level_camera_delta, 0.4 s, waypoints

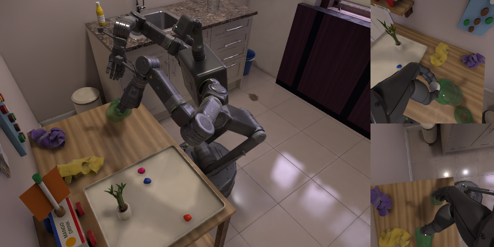R -373 681 1092, -29 62 -72, -8 74 67, 90, tips 15 -6 124, 21 99 125, 4 99 125, -12 100 122, -28 100 105. L -264 667 842, -43 75 49, 26 -42 87, 21, tips 17 -27 124, 24 -63 125, 6 -64 125, -10 -43 55, -22 -41 51. Base. Camera 921, 0 68 73, 100 0 0

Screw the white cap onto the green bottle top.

R481497491450534458501t500501500i500500500m500500500r500500500l500500500 L438487544546464487485t501473491i498512496m500514494r500501500l501500500 B500500500
